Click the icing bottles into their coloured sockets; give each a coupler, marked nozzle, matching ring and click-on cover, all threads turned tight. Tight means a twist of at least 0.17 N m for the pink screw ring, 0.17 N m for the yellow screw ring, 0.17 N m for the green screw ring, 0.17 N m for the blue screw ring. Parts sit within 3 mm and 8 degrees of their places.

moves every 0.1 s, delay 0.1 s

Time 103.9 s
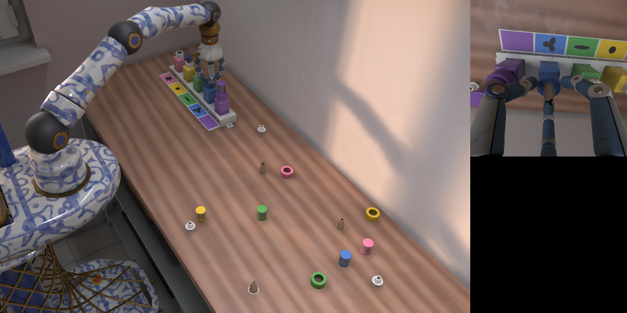C544 R484747612500600500484500599038t500474647i524514647m477513647e427675555

Rt500501500i498498500m505497500
Rt500506497i494496497m506496497
Rt500515493i482489491m518490491
Rt500523489i473484484m527485483
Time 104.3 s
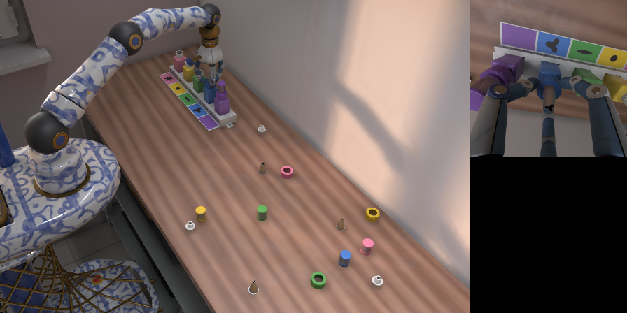C544 R484749612500600500477500597034t500475647i523514647m479512647e428675555

Rt500524488i471482482m529484482
R499500500500502500500
R499500500500512500500m528485483
R499500500500524500500
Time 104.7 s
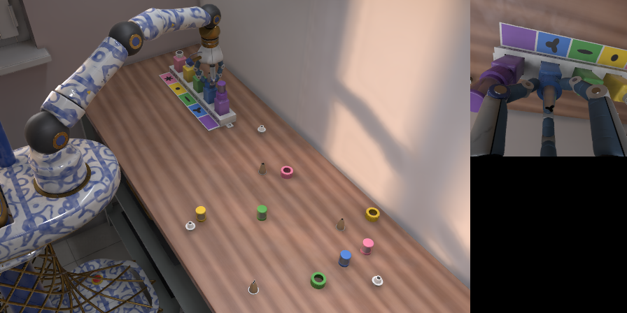C544 R485749612500600500480500598032t500477646i522514646m480511646e428675555

R499500500500537500500
R499500500499547500500
R499500501499552500500
R499500501499553500500i469486483m524481483
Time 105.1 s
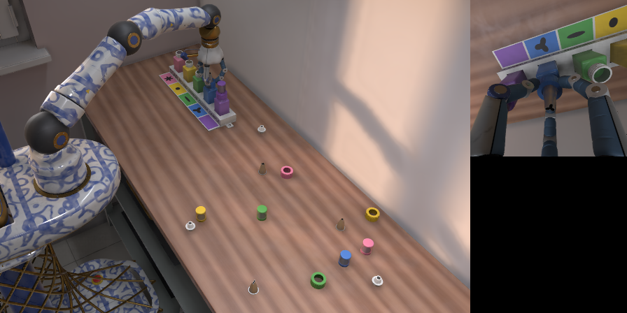C544 R485749612500600500544500590032t500477646i525509646m484515646e427676556

R499500501500553500500i467489483m521480484
R498500502500550500500i466492483m519478485
R500500500500494500500i463497483m515475486
Ri462501483m512470486
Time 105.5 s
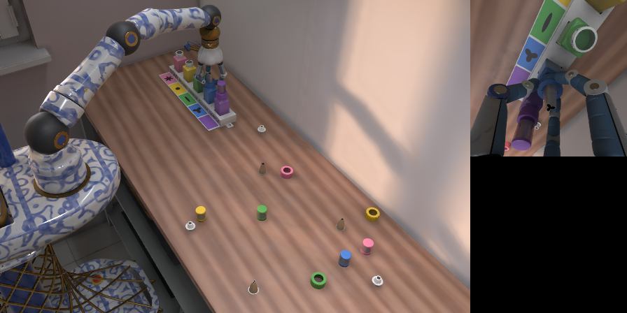C544 R485749611500600500585500553032t500477646i528502645m490520644e425676557

Rt501523489m513470485
hold
R501500500t501523489i465497483m518471483
Rt501519491i470496486m516476486
R501500499500500500500t500508497i489498496m507492496
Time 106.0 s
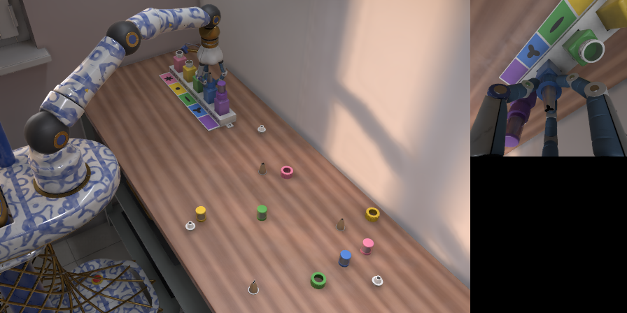C544 R484749612500600500569500572031t500476646i524507646m484516645e426676557

R501500499500499500500t500500499i500501500m500501500
R501500499500499500500t500499500i501501500m499501500
Rt500499500i501501500m498500500
Rt500498500i501502500m498500500
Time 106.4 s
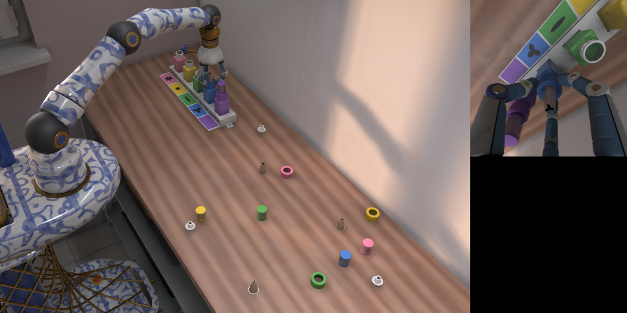C544 R485749612500600500568500574036t500475646i527507646m483518646e426676557

Rt500496500i502503500m496501500
Rm497501500
Rt500498500
R500494500i499502500m497500500
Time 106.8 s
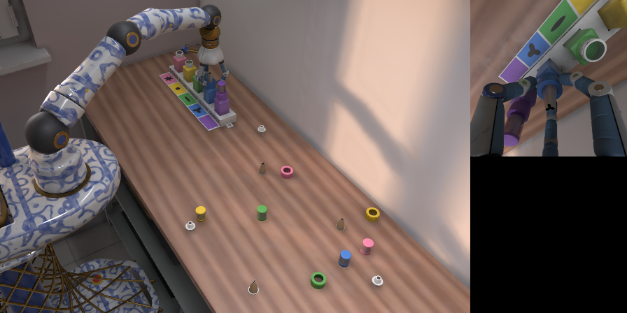C544 R485749611500600500568500573042t500471646i529510646m480518646e426676556

R500484500i498503500m496498501
R501470498t500499500i498504500m496498501
R503458493m497498500
R507452486t500501500i498502500m500497500
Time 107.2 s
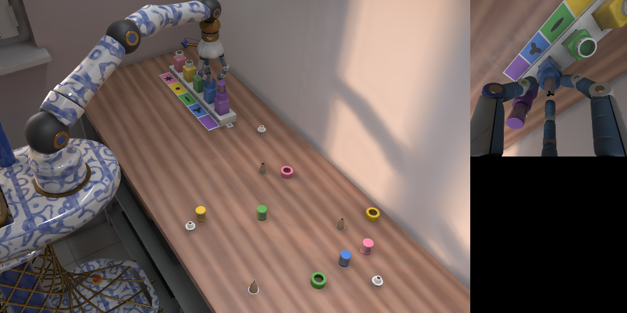C544 R485740611500600500568500573043t500470646i527513646m476516646e426674556

R513456476t500507498i492497498m507494497
R519466466t500501500i499500500m501498500
R523480457t500508498i490495497m509494497
R524494453t500498501i502501501m496502501
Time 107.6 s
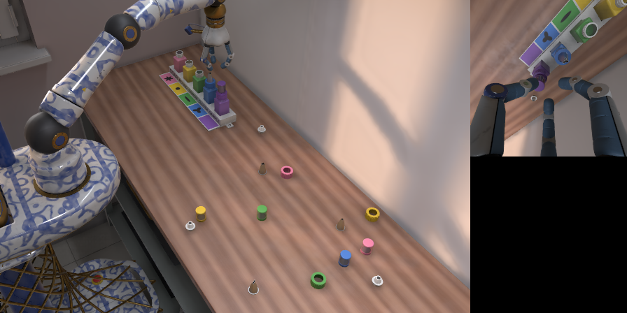C544 R492724597500600500568500573034t500474646i522513645m479512645e428664547

R525504452m496502501
R526510452e505489484
R525514453
R525516453
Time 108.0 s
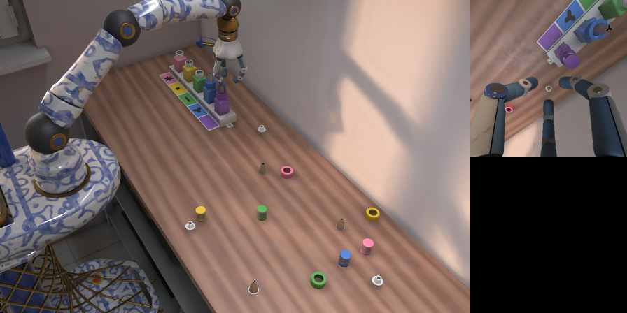C544 R502727577500600500568500573039t500473646i524513646m476514646e430659539

R525517453500501499500
R525517454
R524517454
R524517454
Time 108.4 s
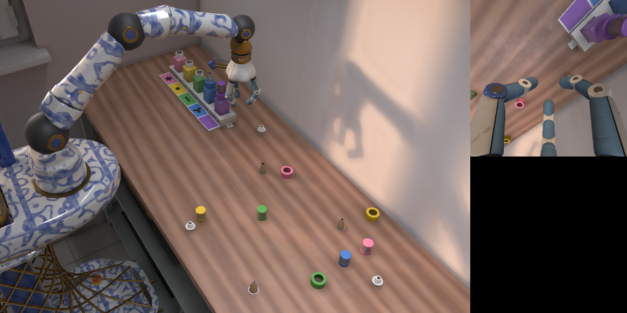C544 R511733559500600500569500573040t500472646i524514646m476514646e434658534

R525517453
R525517453
R525518453
R525517454
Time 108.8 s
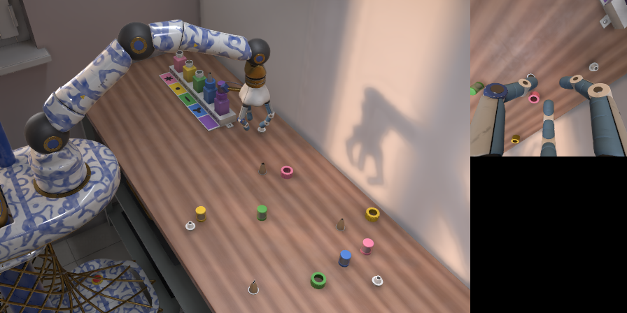C544 R521741539500600500569500573040t500472646i524514646m476514646e442661526

R525517454500501500500
R525517454
R524517454
R524517454
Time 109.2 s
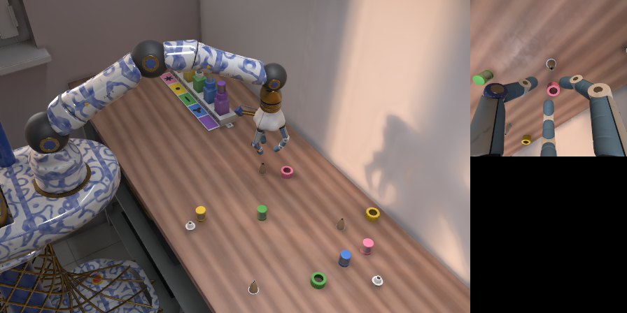C544 R530748520499600500569501572040t500472646i524514646m476514646e450668517

R524517454
R522516459500500499500
R517512468
R511507480
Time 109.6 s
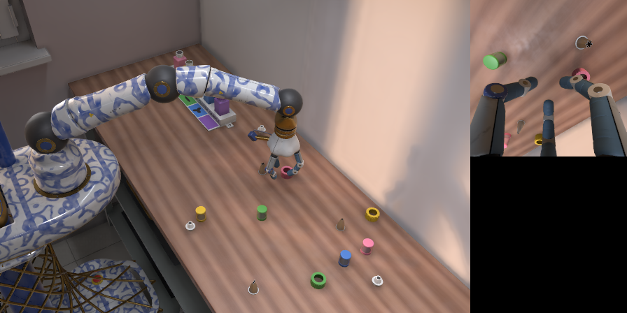C544 R539755502499600500569500572040t500472646i524514646m476514646e459679506

R505503491
R501501497
hold
hold
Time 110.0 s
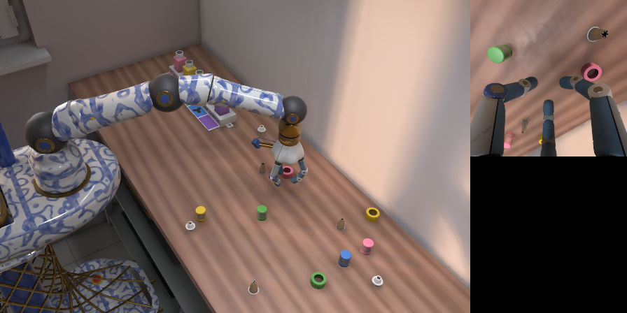C544 R541756498500600500569500572040t500472646i524514646m476514646e461684502

B500498500
B500493500
B500484500
B500475500
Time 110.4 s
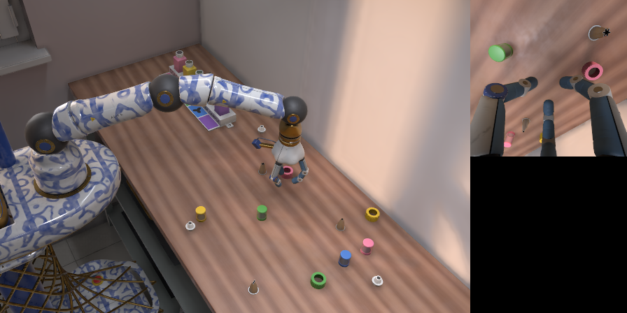C544 R542756496500600500569500572040t500472646i524514646m476514646e461683501

B500467500
B500460500
B500454500
B501450500
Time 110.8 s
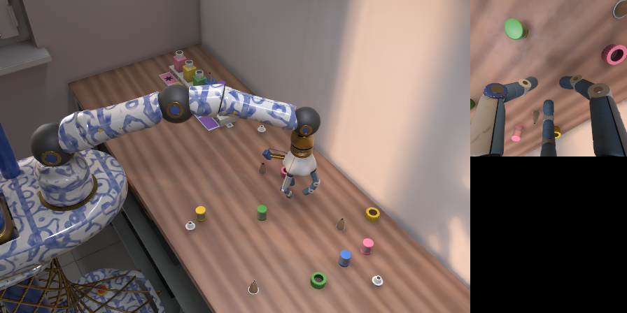C544 R550756484500600500569500572040t500472646i524514646m476514646e468683490

B501446500
B500444500
B500444499
B500446499
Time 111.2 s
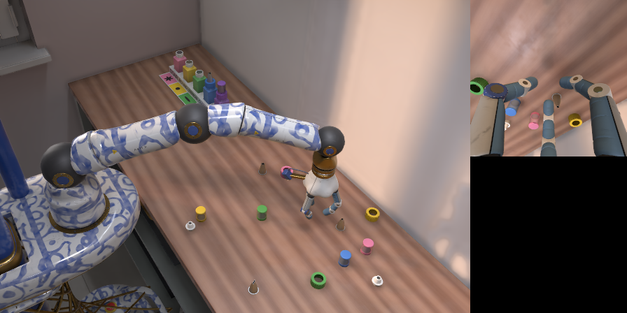C544 R562756464500600500569500572040t500472646i524514646m476514646e480683471

B500448500
B500452501
B501458500
B501466500
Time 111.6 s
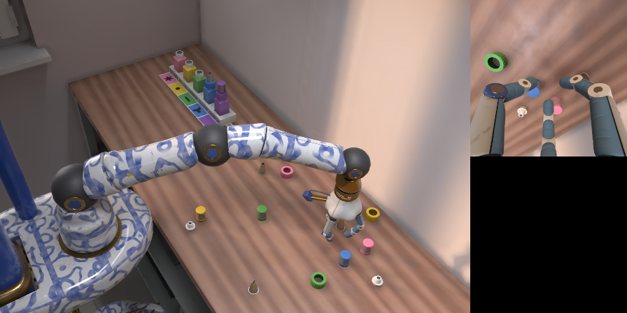C544 R573756446500600500569500572040t500472646i524514646m476514646e491683452

B500474500
B500482500
B500491500
hold
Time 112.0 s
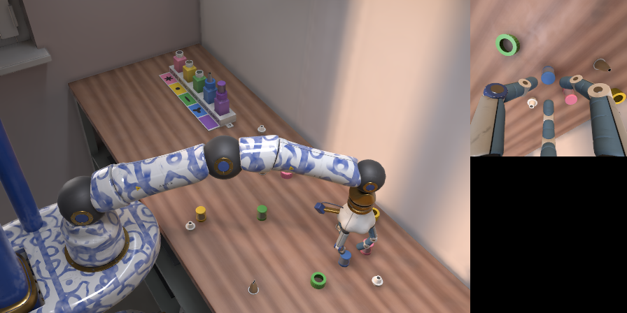C544 R578756437500600500569500572040t500472646i524514646m476514646e497683442

hold
hold
hold
R500513499
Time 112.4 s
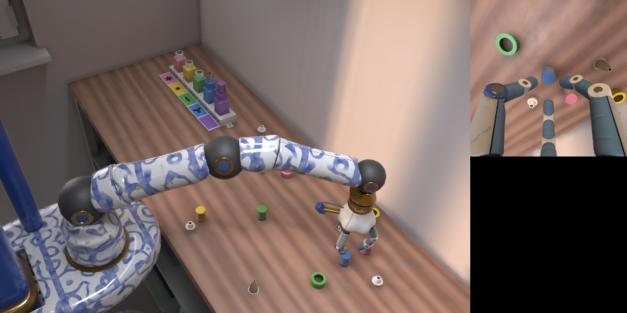C544 R578756438500600500569500572040t500472646i524514646m476514646e498683442

R500526499
R501531499
R500528499t500502500i498499500m501499500
R500520500t500504500i496498500m503498500
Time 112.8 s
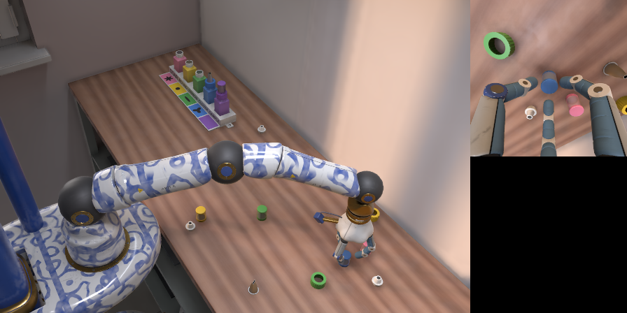C544 R578766437500600500569500572040t500472646i524514646m476514646e499687442

R500513500t500504500
R500506500t500504500i496498500m503498500
Rt500504500i496498500m503498500
Rt500504500m503498500
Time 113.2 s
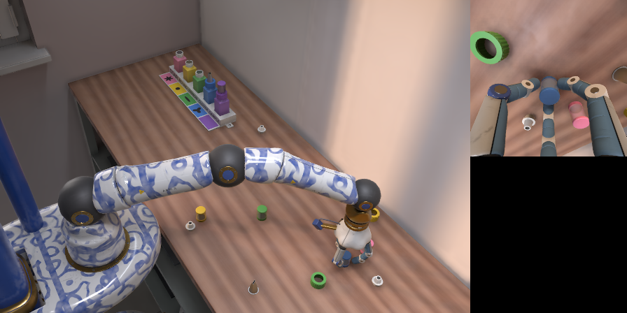C544 R578771437500600500569500572031t500477646i520511646m479512646e499690442

Rt500504500i496498500m503498500
Rt500499500i501500500m504498500
Rt500503499i496497499m504498499
Rt500511495i487492493m512493494
Rt500515493i482490490m515491491
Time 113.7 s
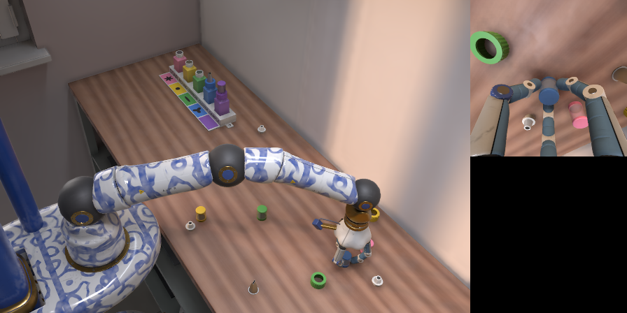C544 R578771437500600500569500572027t500479647i519511647m481510647e499690442

Ri483491491
Rt500513494i484491492
R500498501i485491492m515491492
R498491504
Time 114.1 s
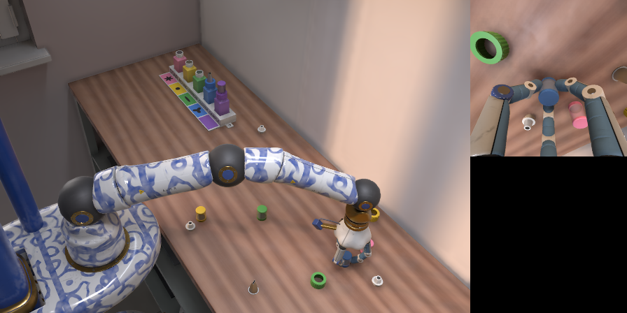C544 R578771437500600500569500572024t500481646i517510646m482510646e499690442

R494482510
R487477523500501500500
R481475535
R478476542
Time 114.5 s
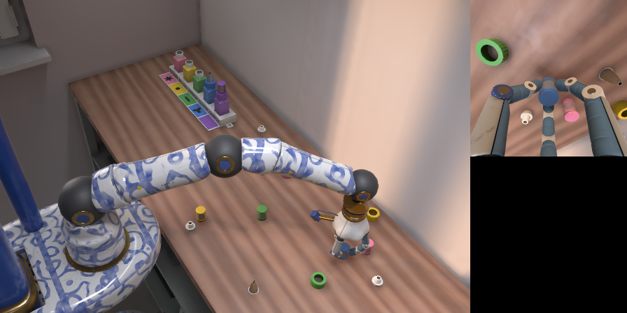C544 R576765442500600500569500572024t500481646i517510646m482510646e497683446

R476477544t500513494i484490491m516490491
R476479544500501501500t500514493i482490490m517490490
R476480545t500515493m518489490
R476480546500501501500i481489489
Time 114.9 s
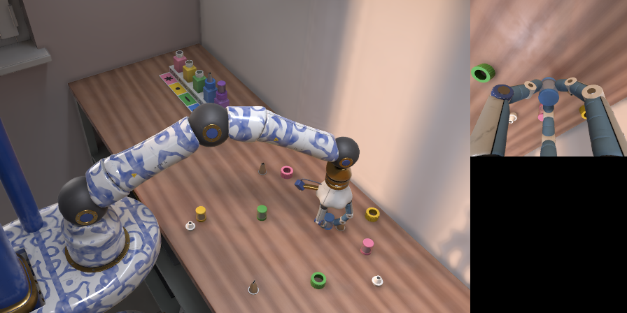C544 R567756460501600500570500571023t500481646i517510646m482510645e489670456

R475480545t500512495i485491492m514491493
R476481544e480487522
R476481545500501500500
R476481545t500513494
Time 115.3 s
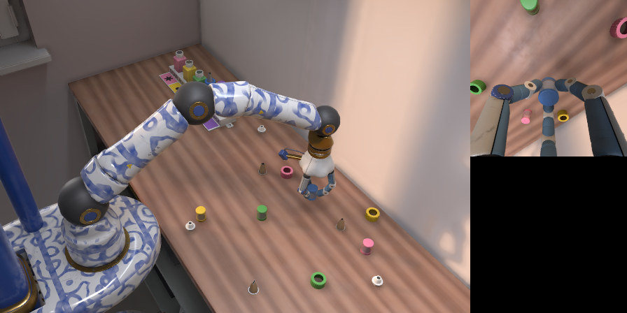C544 R556747482500600500571500571024t500481646i517510646m482510646e478661468

R475481545
R476480544
R476481544500501501500
R476481545
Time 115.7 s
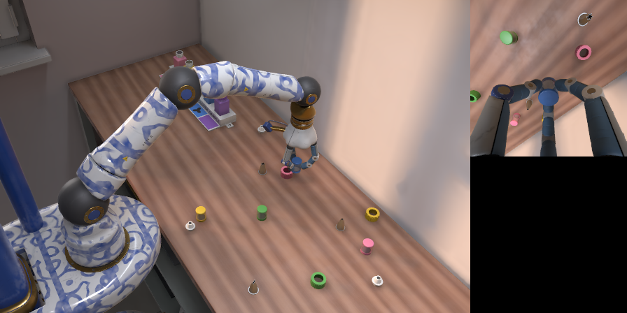C544 R547740499501600500572500570024t500481646i517510646m482510646e472658473

R476481545
R476480545
R476481544500501500500i484490491m516490491
R476482545i485491492m514490492
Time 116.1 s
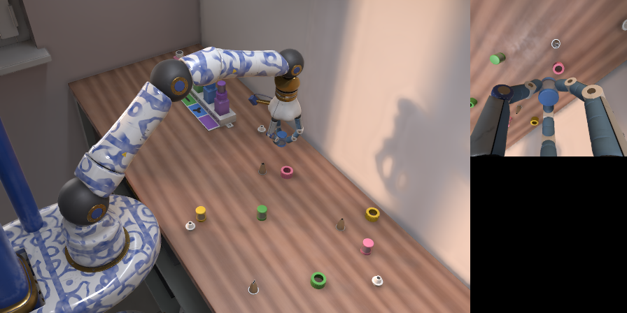C544 R538731518500600500572500569024t500481646i517510646m482510646e467658479

R476483545
R476484544i484491491m516490491
R477486542501501501500t500516493i482489490m518489490
R482493534t500518491i480488488m520488488
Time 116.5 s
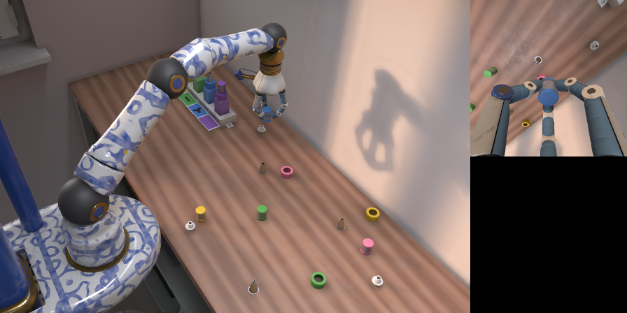C544 R528724537501600499573500568024t500481646i517510646m482510646e464663487

R487499525i479487487m521487487
R493501512500500500500t500518491
R498500504t500513494i485491492m515490492
Ri486491492
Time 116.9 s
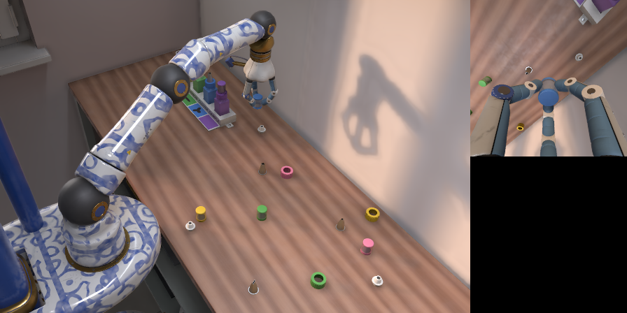C544 R523722548500600500574500568023t500481646i516509645m482510645e465670492

Rm514490492
Rt500513494
B500504500
B500510500
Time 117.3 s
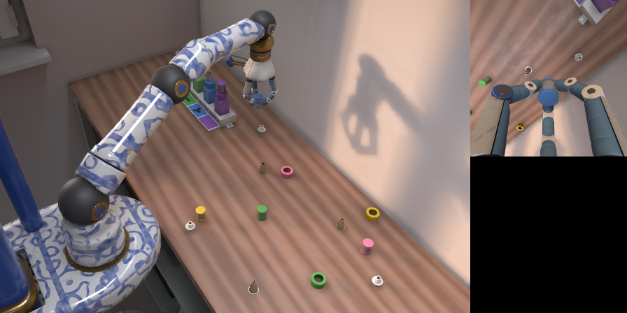C544 R523722548500600500574500568023t500481646i516510646m482510646e465670492

B500518500
B500525500
B500532500
B500538500
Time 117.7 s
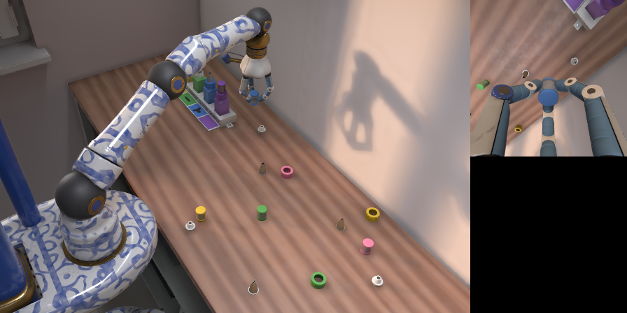C544 R519722554500600500574500568023t500481646i516510646m482510646e462670498

B500543500
B500547500
B500549500
B500551499
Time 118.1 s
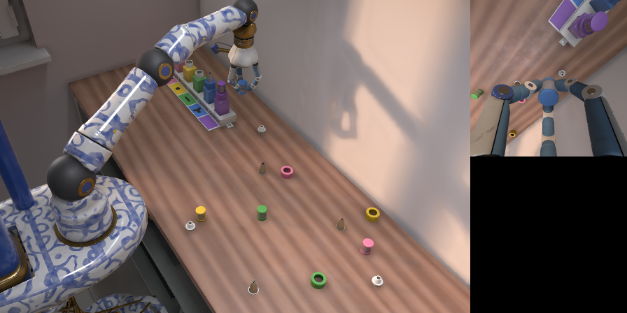C544 R510722569500600500574500568023t500481646i516510646m482510646e452670513

B500552499
B500553500
B500552500
B500548500
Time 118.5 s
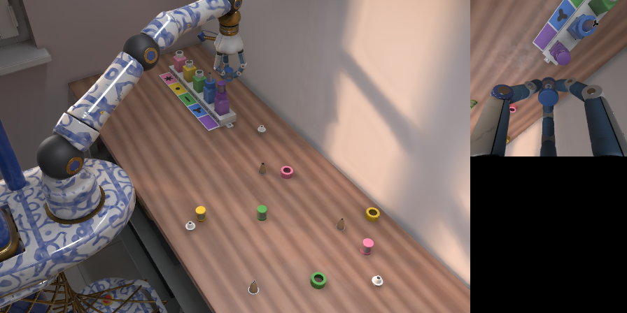C544 R499722587500600500574500567023t500481646i516510646m482510646e441670531

B500544500
B500539500
B500534500
B500528500
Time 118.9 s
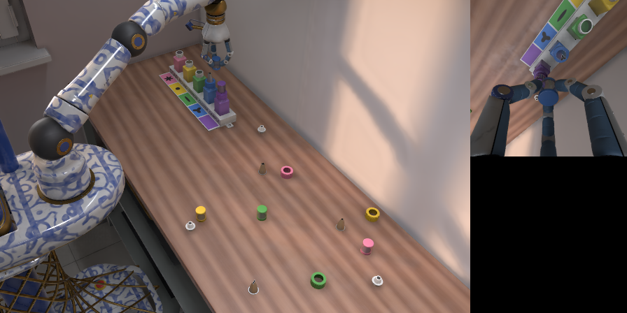C544 R489722604500600500574500567023t500481646i516510646m482510646e432670547

B500521500
B500514500
R500500499
hold
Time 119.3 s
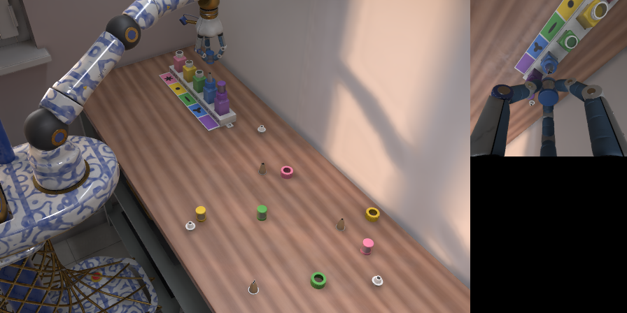C544 R484722612500600500574500567023t500481646i516510646m482510646e426670556

hold
hold
hold
R499507500
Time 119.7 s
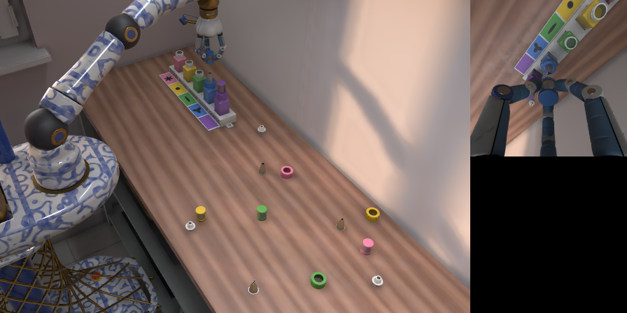C544 R484723612500600500574500567023t500481646i516510646m482510646e426670555

R499515501
R499520502
R499521501
R499514500
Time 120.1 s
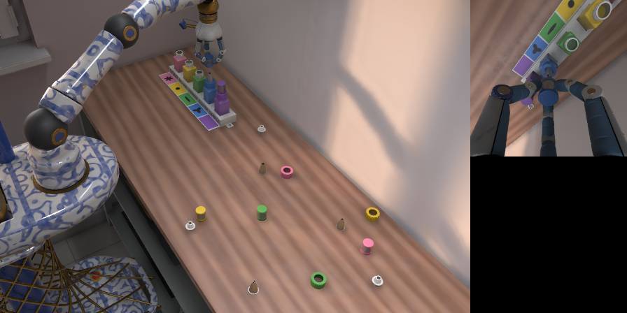C544 R484729612500600500574500568023t500481646i516510646m482510646e425670556

hold
hold
hold
hold
R500509499
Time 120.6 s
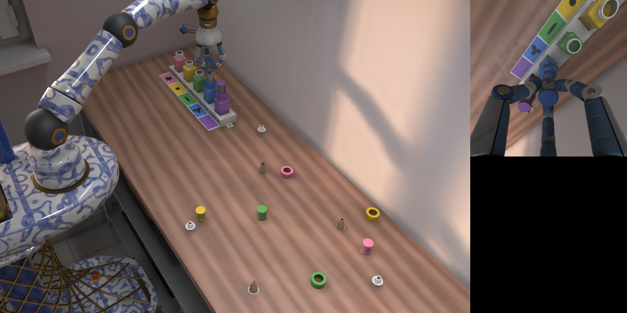C544 R484731612500600500574500568023t500481646i516510646m482510646e425669556

R501519499
R501522500i487491493m515491492
R500520500
R499519500
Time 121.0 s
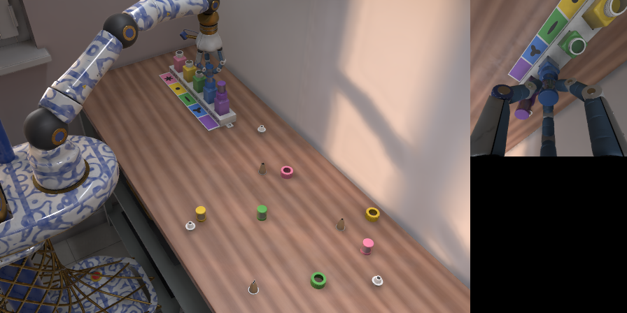C544 R484738612500600500574500568023t500481646i516510646m482510646e425670557

R500517500
R500511500
Rt500515493i484490491m516489491
Rt500516492i482488489m519487489
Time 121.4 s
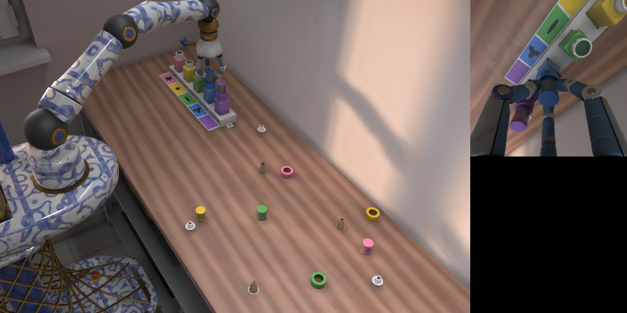C544 R484743612500600500574499568023t500481646i517509646m482510645e425671557

R500507500t500518491i480487488m521486487
Rt500522488i476485484m525484483
R500509500t500530481i466480473m534479472
R500510500t500531480i465479471m535478471
R500510500i464479470m536479471
hold
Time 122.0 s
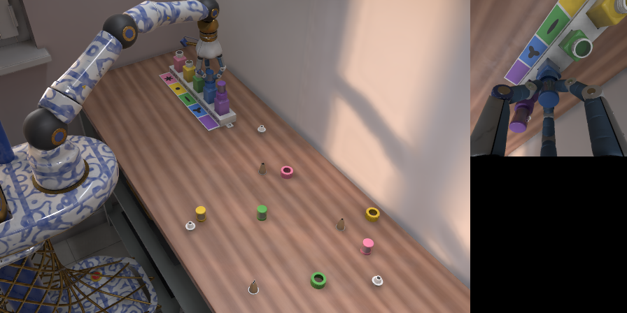C544 R484743612501600500574499568022t500482645i516509645m483510644e425671557

hold
R500511500
R500513500
hold
